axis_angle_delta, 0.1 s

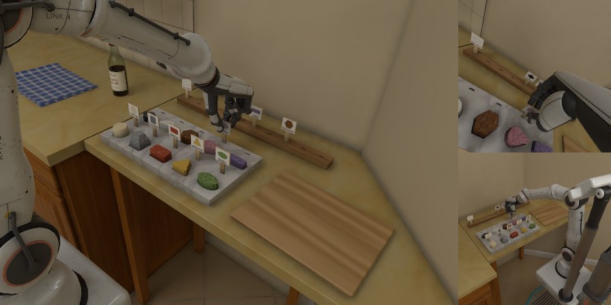R 667 30 92, 10 0 -100, 99 -8 10, 16, tips 21 48 177, 33 85 178, 8 85 178, -14 57 94, -30 55 84. Base. Camera -27 -471 604, 67 46 -58, 59 -80 4

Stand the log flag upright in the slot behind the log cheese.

position: 0.0 0.0 0.0; gripper: 1.6; thumb: 0.0 0.0 0.0; index: 0.0 0.0 0.0; middle: 0.0 0.0 0.0; ring: 0.0 0.0 0.0; little: 0.0 0.0 0.0
base: 0.0 0.0 0.0
